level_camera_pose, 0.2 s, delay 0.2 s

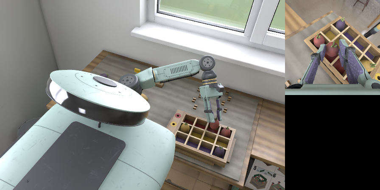R 327 905 772, 15 69 -71, -94 -13 -32, 34. Base. Camera 1014, 0 70 71, 100 0 0
R582726443515569429406487468034 B500500500

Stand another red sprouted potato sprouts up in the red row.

R582734443515569429406488469026
